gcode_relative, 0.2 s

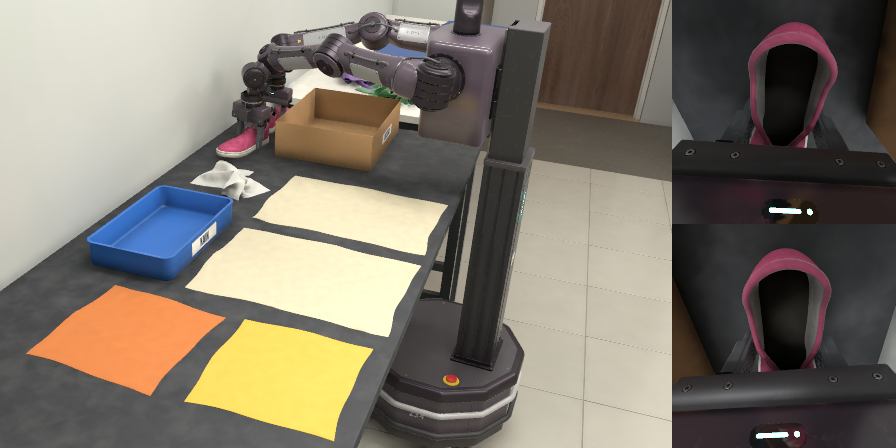R 689 -153 18, 5 1 -100, 99 9 5, 56. L 667 47 19, 5 1 -100, -99 11 -5, 57. Base. Camera -342 1964 845, 31 -84 -45, -93 -37 6

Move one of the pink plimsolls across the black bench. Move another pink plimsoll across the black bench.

T1 G91 G1 X0.3 Y0.7 Z1.0 A0.0 B0.0 C0.0 S47.2
T2 G91 G1 X0.0 Y0.0 Z0.0 A0.0 B0.0 C0.0 S47.9
